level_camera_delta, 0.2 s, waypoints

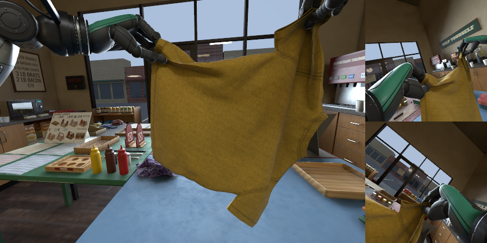R 247 -124 326, 5 61 79, 4 -79 61, 0, tips 15 43 122, 21 55 125, 4 54 124, -13 51 121, -28 52 109. L -40 -72 347, 77 57 27, -37 76 -54, 0, tips 14 -45 122, 22 -53 126, 4 -54 124, -13 -49 122, -27 -51 109. Base. Head 8 -4. Camera 431, -1 19 98, 100 4 0

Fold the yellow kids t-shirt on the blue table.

R503500501t503514494i499490496m500498499r500500500 L500488502503491504500t503488495i498512495m500503498r500500500l500500500 B500500500
